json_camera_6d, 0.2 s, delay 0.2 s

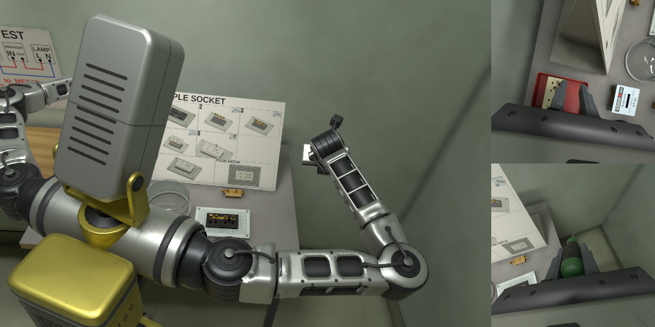R 213 -2 1015, 17 17 97, 98 9 -18, 29. L -362 -114 1261, 34 69 64, -2 68 -73, 24. Base. Camera 925, 8 -73 -68
{"right": {"position": [0.213, -0.002, 1.015], "rotation": [0.117, -0.982, 0.151, 0.979, 0.088, -0.184], "gripper": 0.029}, "left": {"position": [-0.362, -0.114, 1.261], "rotation": [0.939, -0.239, -0.249, -0.019, 0.684, -0.730], "gripper": 0.024}, "base": [0.000, 0.000, 0.000]}

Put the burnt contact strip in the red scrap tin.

{"right": {"position": [0.212, -0.002, 1.014], "rotation": [0.116, -0.982, 0.150, 0.979, 0.088, -0.184], "gripper": 0.000}, "left": {"position": [-0.317, -0.065, 1.189], "rotation": [0.937, -0.245, -0.250, -0.019, 0.679, -0.734], "gripper": 0.010}, "base": [0.000, 0.000, 0.000]}
